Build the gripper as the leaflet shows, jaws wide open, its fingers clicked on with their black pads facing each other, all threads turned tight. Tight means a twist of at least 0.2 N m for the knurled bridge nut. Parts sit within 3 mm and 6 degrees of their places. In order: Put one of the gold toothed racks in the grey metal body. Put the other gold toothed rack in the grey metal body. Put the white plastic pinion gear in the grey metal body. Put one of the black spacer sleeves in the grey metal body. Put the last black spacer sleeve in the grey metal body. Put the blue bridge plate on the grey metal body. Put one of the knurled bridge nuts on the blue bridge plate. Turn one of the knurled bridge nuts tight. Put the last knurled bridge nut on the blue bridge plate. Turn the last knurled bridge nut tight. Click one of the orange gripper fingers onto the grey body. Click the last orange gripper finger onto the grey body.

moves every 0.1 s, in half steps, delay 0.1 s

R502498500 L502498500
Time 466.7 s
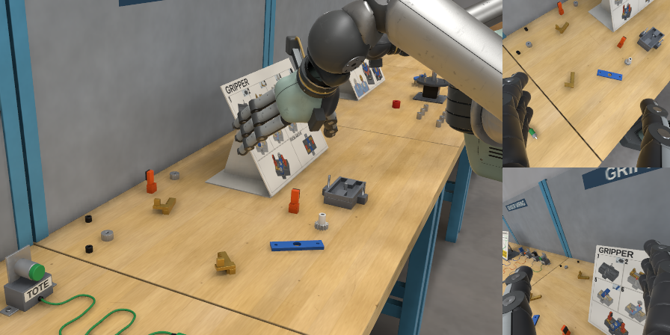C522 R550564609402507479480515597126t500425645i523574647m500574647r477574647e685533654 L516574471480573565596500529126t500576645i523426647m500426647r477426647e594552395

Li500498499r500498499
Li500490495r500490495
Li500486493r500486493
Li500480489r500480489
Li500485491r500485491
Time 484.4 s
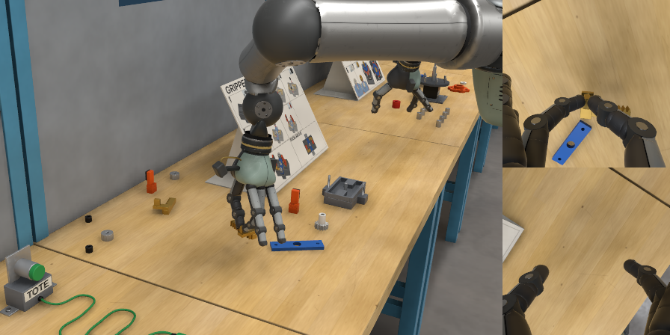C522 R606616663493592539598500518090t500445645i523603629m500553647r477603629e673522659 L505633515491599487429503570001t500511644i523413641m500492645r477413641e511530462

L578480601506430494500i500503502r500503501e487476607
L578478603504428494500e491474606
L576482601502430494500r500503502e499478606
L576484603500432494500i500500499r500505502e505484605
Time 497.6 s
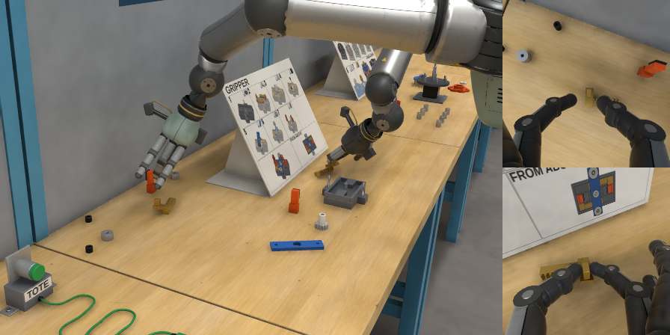C522 R562644630459570558576491565010t500485644i523579644m500512646r477578645e609538634 L454629559457590500514506599022t500521645i523397629m500481647r477397629e511529498

Rt500495501i500516490m500506500r500516490
Rt500499500i500511492m500502500r500513491
Rt500501500i500508493r500509493
Ri500506495r500506495
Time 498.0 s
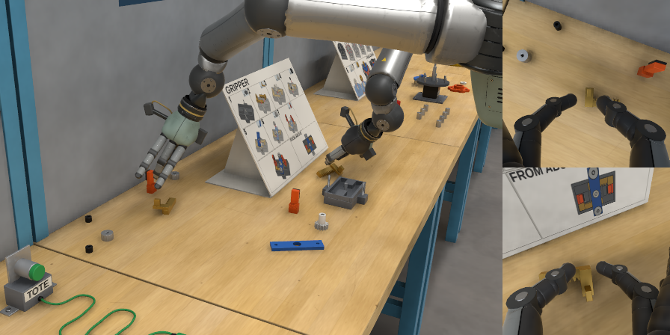C522 R562644630459570558576491565024t500478645i523596635m500519647r477596635e609538634 L454629559457590500514506599022t500521645i523397629m500481647r477397629e511529498

Rr500503497
R504498498496500498500
R506496498490498493500i500501499r500503497e525488522
R506494496485498489500r500503498e540492537
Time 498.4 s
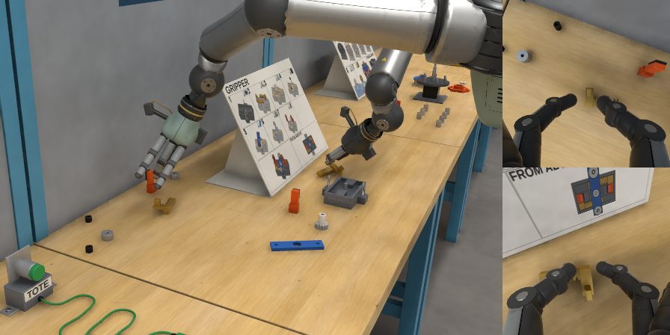C522 R562644630459571558576491565023t500479645i523602630m500519647r477600632e610538634 L454629559457590500514506599022t500521645i523397629m500481647r477397629e511529498

R508496497481498485500e544492537
R508500497479498485500r500503497e538490534
R506500496477498485500
R508504497477496483500r500501499
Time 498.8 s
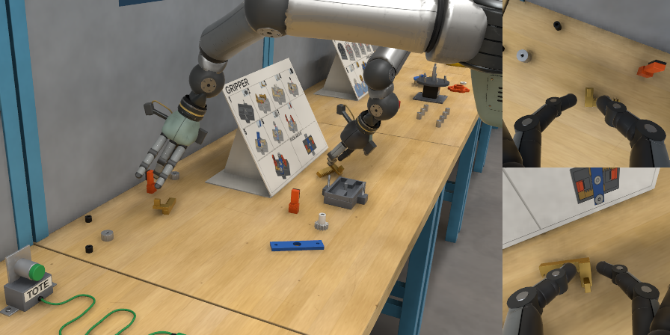C522 R563644629466582547574492567023t500479645i523602629m500519647r477602630e618536641 L454628559457590500514506599022t500521645i523397629m500481647r477397629e511529498

R506504494479496483500
R506504496483498487500
hold
hold
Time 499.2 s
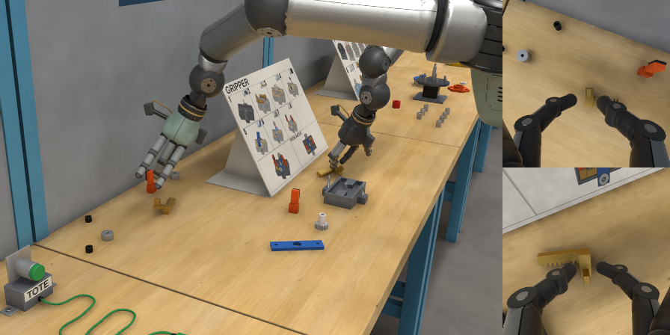C522 R564645628476591533572494569023t500479645i523602629m500519647r477603629e623534645 L454629559457590500514506599022t500521645i523397629m500481647r477397629e511529498

hold
R506504494507500508500
R511508491517500517500
R513510491519500519500e492534496
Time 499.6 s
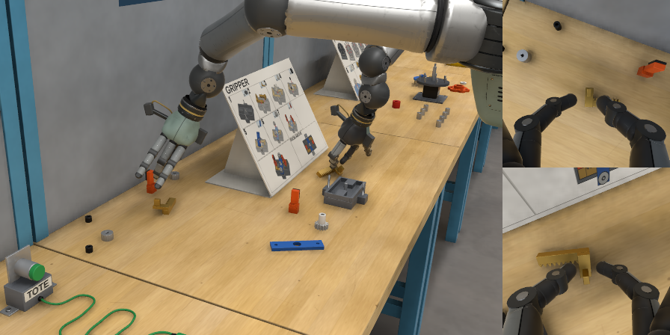C522 R565646627474590534572494569023t500479645i523602629m500519647r477603629e623534645 L454629559457590500514506599022t500521645i523397629m500481647r477397629e511529498

R513508491519500521500e502550498
R513508491519500521500
R512508493519498519500
R506504492513498513500
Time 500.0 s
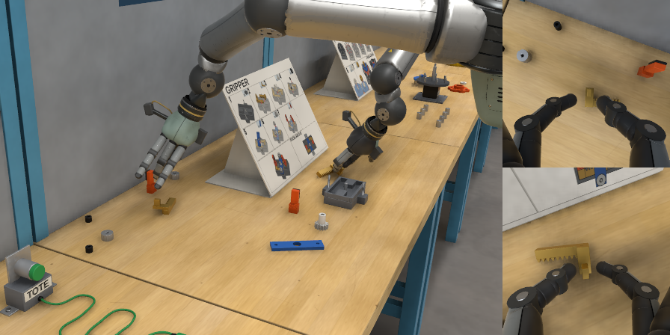C522 R567648626460578547573496569023t500479645i523602629m500519647r477603629e621544643 L454628559457590500514506599022t500521645i523397629m500481647r477397629e511529498

hold
hold
hold
R504500500t500502500m500498500
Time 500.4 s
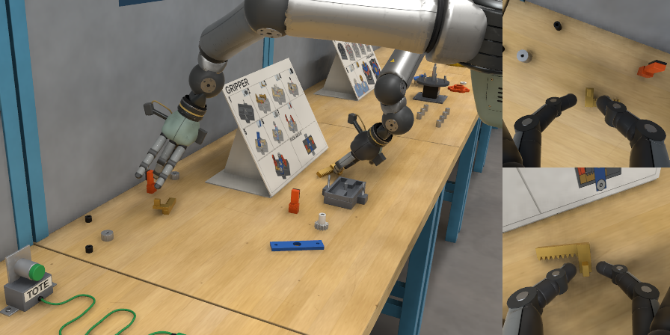C522 R567648625457575550572495569023t500479645i523602629m500519647r477603629e620546642 L454629559457590500514506599022t500521645i523397629m500481647r477397629e511529498

R504502502498500500500t500505500m500495500
hold
Rt500505500m500495500
Rt500505500m500495500
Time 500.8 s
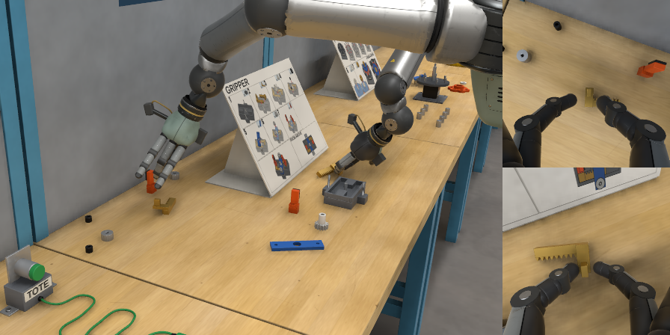C522 R567649625457575550572496569014t500483645i523602629m500515647r477603629e621545642 L454629559457590500514506599022t500521645i523397629m500481647r477397629e511529498

Rt500505500m500495500
Rt500505500m500495500
Rt500505500m500495500
Rt500501499m500498499
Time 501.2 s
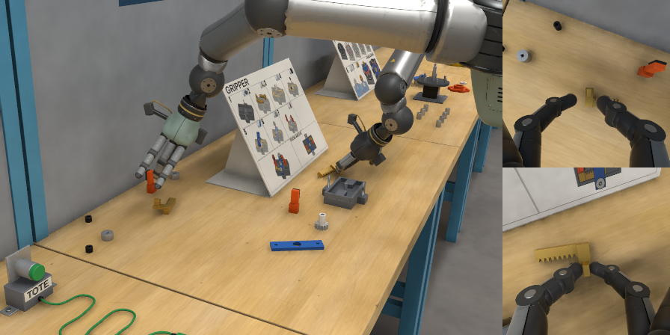C522 R567649625457575550572496569005t500488645i523602629m500511647r477603629e621545642 L454629559457590500514506599022t500521645i523397629m500481647r477397629e511529498

Rt500509496i500497502m500485493r500497503
Rt500517491i500494505m500473484r500494505
Rt500523487i500494505m500466478r500494505
R502492498i500494505m500468480r500494505
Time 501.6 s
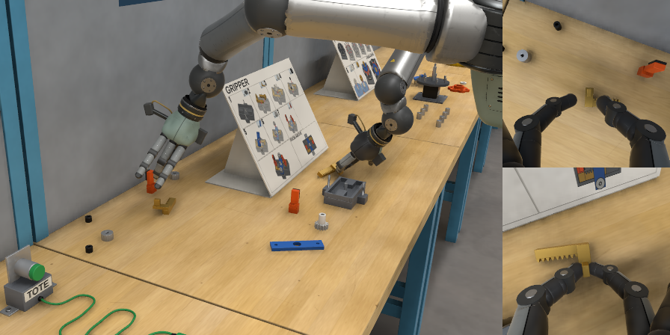C522 R567649625457575550572496569002t500489644i523599632m500509646r477599632e621545643 L454629559457590500514506599022t500521645i523397629m500481647r477397629e511529498

R502482498t500522488i500494505m500467479r500494505
R503458490498498496500i500493505r500494505
R502438476493494488500t500521489i500493504r500493505
R502422444482486469500i500493504r500496503
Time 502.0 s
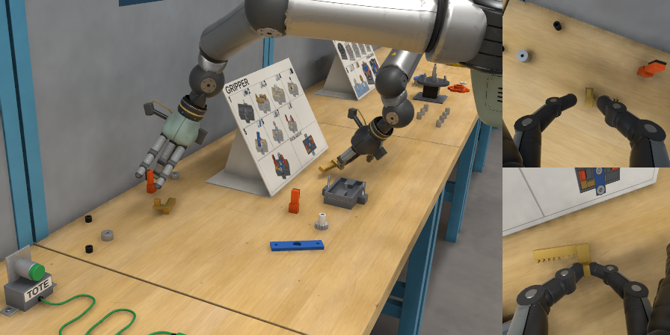C522 R567641623459578547571495571001t500490644i523590639m500509646r477591638e621540643 L454629559457590500514506599022t500521645i523397629m500481647r477397629e511529498

R501418416471476450500i500493504e483410487
R500420400465470444500i500493504r500499501e477406477
R500434402463470448500i500493504e478424473
R501482428470478462500e479472479
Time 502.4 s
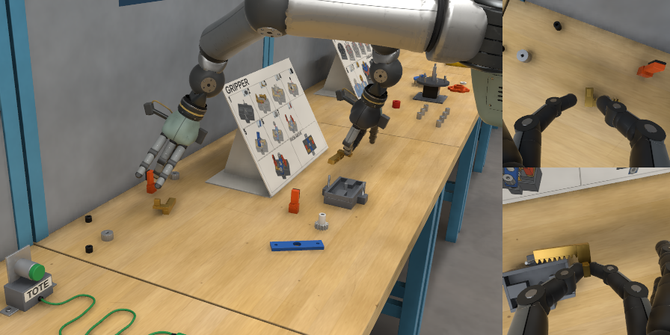C522 R568626603485597521552490585001t500490644i523582643m500509646r477589640e617522639 L454629559457590500514506599022t500521645i523397629m500481647r477397629e511529498

R501528458481486479500i500496502e481516487
R503544482491494489500e486530493
R502534494
R504518498498500500500
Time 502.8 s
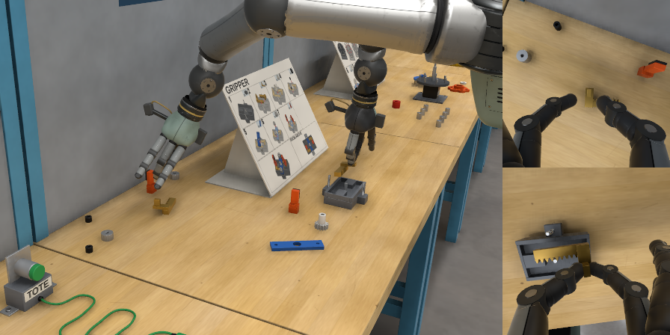C522 R567632598494599512546492588001t500490644i523579645m500509646r477589640e614525637 L454629559457590500514506599022t500521645i523397629m500481647r477397629e511529498

hold
hold
R502498500
hold
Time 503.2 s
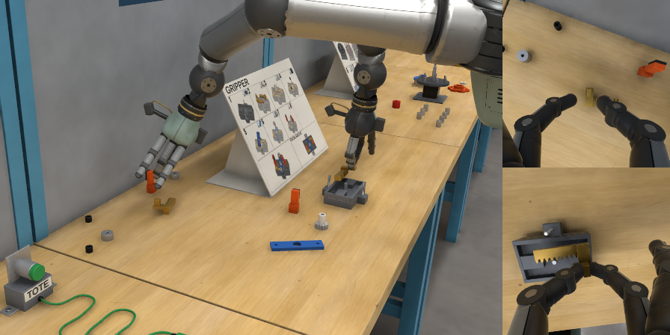C522 R568634597494599511546493588001t500490644i523578645m500509646r477589640e613526637 L454628559457590500514506599022t500521645i523397629m500481647r477397629e511529497

hold
R500506498502502494500
R496514496505504488500
R496512496504504492500
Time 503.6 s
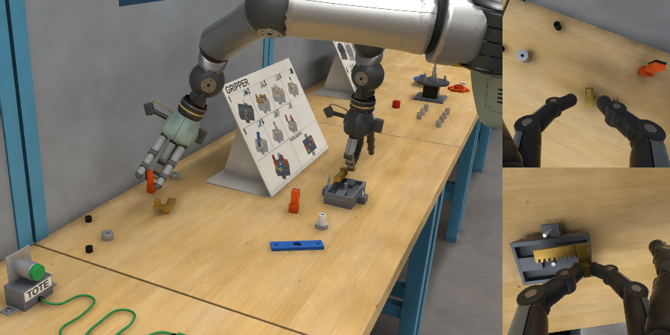C522 R567635597497599512547490588001t500490644i523578645m500509646r477589640e612527636 L454628559457590500514506599022t500521645i523397629m500481647r477397629e511529497

R500508498
R504508500
R506508500
R506510498503500508500
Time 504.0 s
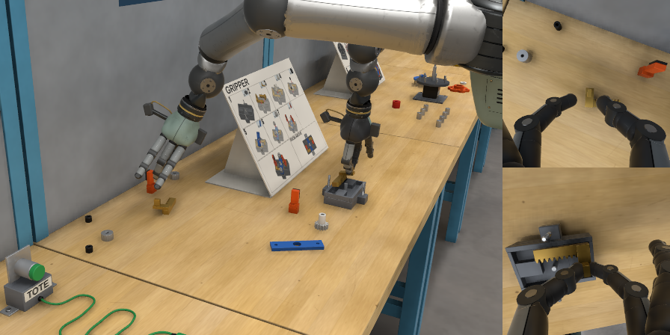C522 R567637597500599514548488587001t500490644i523578645m500509646r477589640e609528633 L454629559457590500514506599022t500521645i523397629m500481647r477397629e511529497

R506510496509500517500
R508512499509500519500
R508510499507500514500
R506510500503500508500
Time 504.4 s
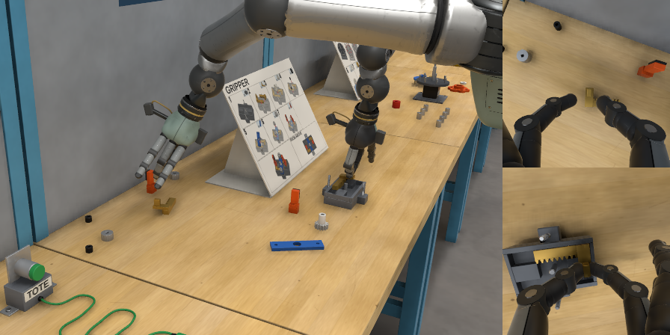C522 R567640597490598519549488586001t500490644i523578645m500509646r477589640e609530633 L454628559457590500514506599022t500521645i523397629m500481647r477397629e511529498

hold
R502502502
R502500504500502500500
R502500504500504500500
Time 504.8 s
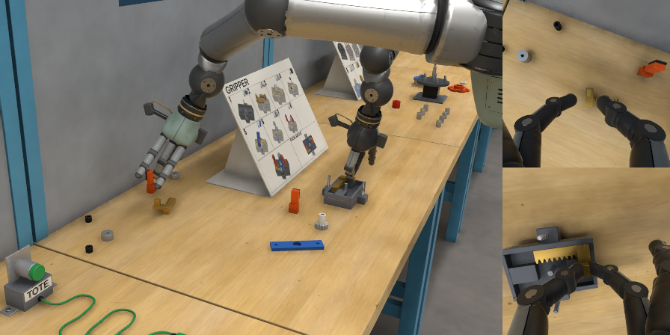C522 R568641597488597520549489586001t500490644i523578645m500509646r477589640e609531633 L454629559457590500514506599022t500521645i523397629m500481647r477397629e511529498

R502500502500504500500
R502500502
hold
hold
R502492502
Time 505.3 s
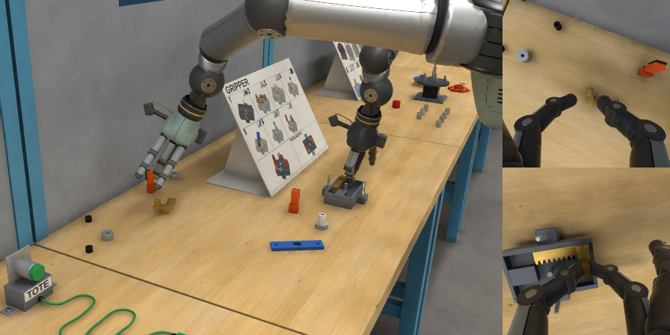C522 R568641597488597520551489585001t500490644i523578645m500509646r477589640e609531633 L454629559457590500514506599022t500521645i523397629m500481647r477397629e511529498

R502484502
R502478500500498500500
R504478498
R504478498502498502500
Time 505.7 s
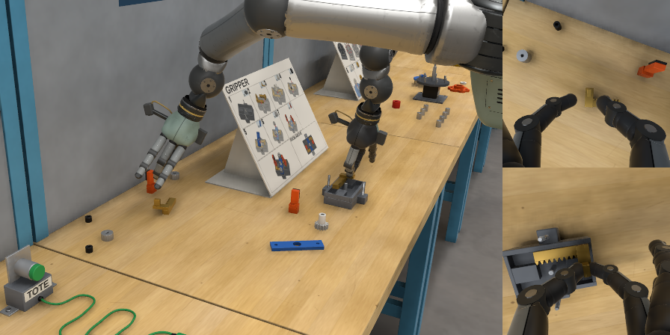C522 R568639597488597520550488586001t500490644i523578645m500509646r477589640e610530634 L454629559457591500514506599022t500521645i523397629m500481647r477397629e511529498

R504480498
R502486500500498500500
R502494500
hold
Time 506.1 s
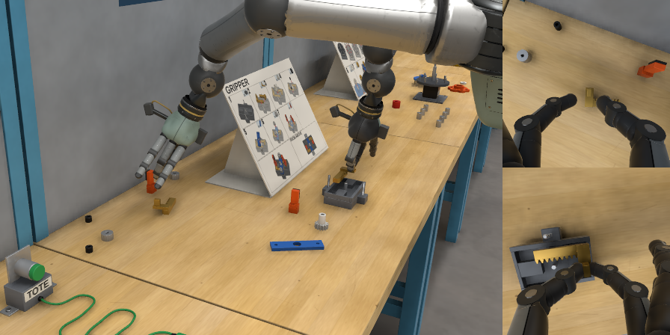C522 R568635597487597521549488586001t500490644i523578645m500509646r477589640e610527634 L454628559457590500514506599022t500521645i523397629m500481647r477397629e511529498

hold
R500502500495500488500
R496504502489500477500
R496502502491500483500
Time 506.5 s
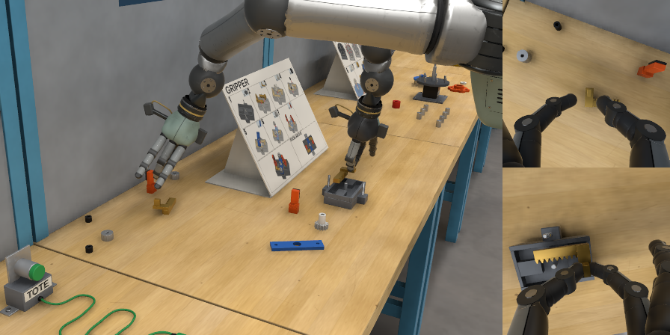C522 R567635597493598518548487587001t500490644i523578645m500509646r477589640e609528633 L454628559457590500514506599022t500521645i523397629m500481647r477397629e511529498

hold
hold
hold
hold
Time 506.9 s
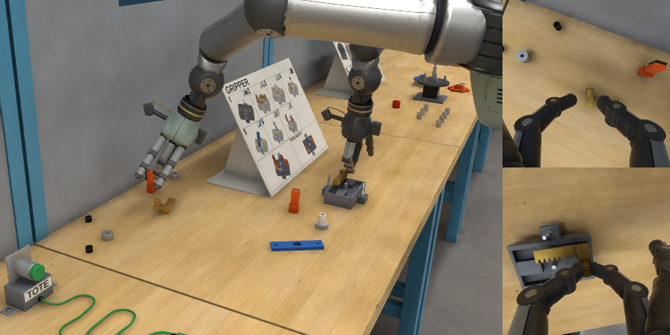C522 R567636597498599515547488587001t500490644i523578645m500509646r477589640e609528633 L454629559457591500514506599022t500521645i523397629m500481647r477397629e511529498

R504498498502500502500
R504500498
R504502498502502502500
R504506500
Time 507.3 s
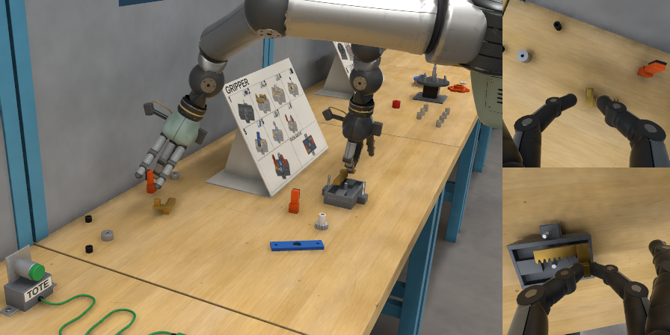C522 R567636597498599516548487587001t500490644i523578645m500509646r477589640e609528633 L454629559457590500514506599022t500521645i523397629m500481647r477397629e511529497

R504508500
R504508500500500502500
R504510498503500510500
R506512496507500516500
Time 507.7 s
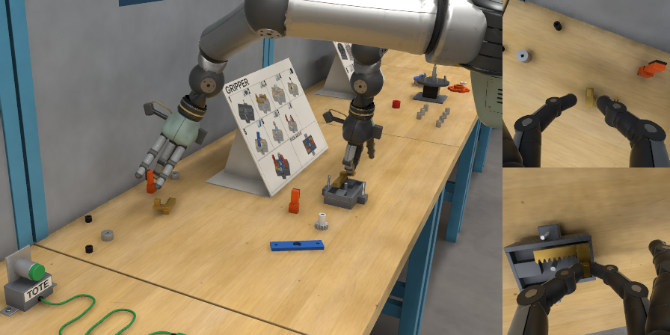C522 R567638597497599516548487587001t500490644i523578645m500509646r477589640e609529633 L454629559457590500514506599022t500521645i523397629m500481647r477397629e511529497

R510512497509500517500
R508510499507500514500
R506508500
R504506500
